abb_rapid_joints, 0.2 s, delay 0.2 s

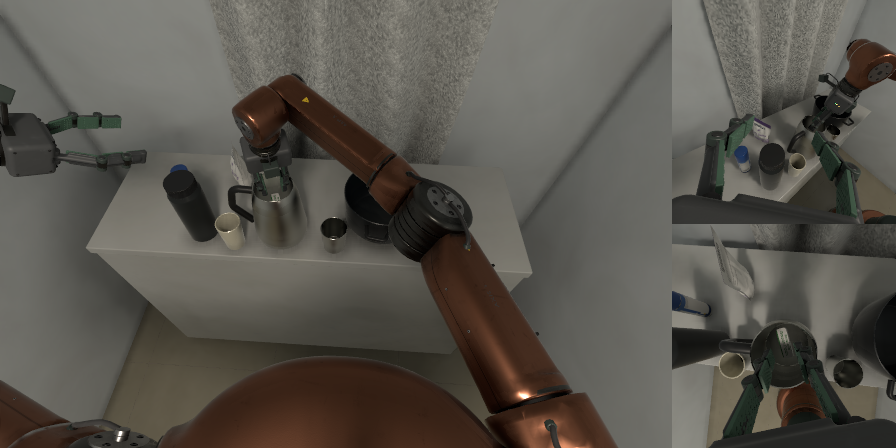R joints 93 3 -52 41 -116 90 32, 647 198 194, 24 9 -97, 36 -93 1, 37. L joints 20 70 20 87 -73 78 -46, 577 448 390, 66 -59 -46, -71 -69 -13, 99. Torso joints 473. Camera 75 6 848, 58 4 -81, 6 -100 0
T_ROB_R: MoveAbsJ [93.5,3.3,-51.7,41.5,-115.7,89.7,31.5], vmax, fine, tool0;
T_ROB_R: g_MoveTo 36.7;
T_ROB_L: MoveAbsJ [20.5,70.4,20.5,86.5,-72.6,77.7,-46.4], vmax, fine, tool0;
T_ROB_L: g_MoveTo 99.3;
Set_torso [472.9];

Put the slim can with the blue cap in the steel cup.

T_ROB_R: MoveAbsJ [91.0,18.0,-50.4,65.1,-112.1,97.2,38.8], vmax, fine, tool0;
T_ROB_L: MoveAbsJ [35.6,70.3,1.8,64.2,-76.7,85.6,-61.0], vmax, fine, tool0;
T_ROB_L: g_MoveTo 62.4;
